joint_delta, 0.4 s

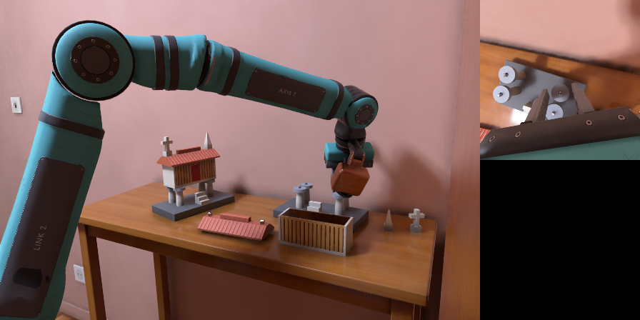R joints -19 16 90 19 66 112, 786 314 84, 6 34 -94, 98 -18 0, 44. Camera 448 -567 349, 7 98 -20, 100 -8 -4

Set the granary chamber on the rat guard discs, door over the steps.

R501497488498517500500
